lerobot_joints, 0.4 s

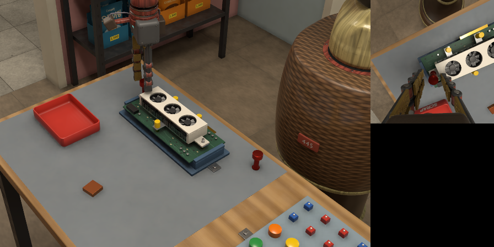R joints 45 14 37 95 0 34 163, 403 -371 103, 0 0 -100, 47 88 0, 42. Torso joints 265. Camera 1139 458 885, -56 -52 -64, -70 71 3
{"j1.pos": 45.0, "j2.pos": 14.3, "j3.pos": 36.5, "j4.pos": 95.1, "j5.pos": 0.3, "j6.pos": 33.6, "j7.pos": 162.9, "grip.pos": 32, "t1.pos": 264.6}

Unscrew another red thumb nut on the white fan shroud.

{"j1.pos": 44.6, "j2.pos": 14.5, "j3.pos": 36.4, "j4.pos": 94.9, "j5.pos": 0.3, "j6.pos": 33.8, "j7.pos": 162.8, "grip.pos": 10, "t1.pos": 264.6}
